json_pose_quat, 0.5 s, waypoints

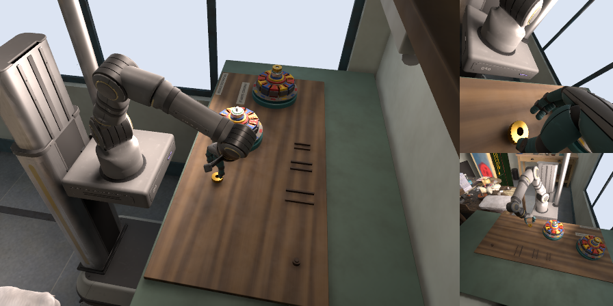R 386 -52 60, -1 0 -100, -59 81 0, 39, tips 13 14 104, 20 66 105, 5 66 105. Base. Camera 545 -699 765, -13 71 -69, 98 18 0
{"arm": {"position": [0.386, -0.052, 0.060], "rotation": [0.004, 0.311, -0.950, 0.000], "gripper": 0.039, "thumb": [0.013, 0.014, 0.104], "index": [0.020, 0.066, 0.105], "middle": [0.005, 0.066, 0.105]}, "base": [0.000, 0.000, 0.000]}

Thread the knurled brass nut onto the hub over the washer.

{"arm": {"position": [0.388, -0.051, 0.035], "rotation": [-0.001, 0.311, -0.950, 0.001], "gripper": 0.042, "thumb": [0.012, 0.012, 0.104], "index": [0.020, 0.067, 0.106], "middle": [0.005, 0.067, 0.105]}}
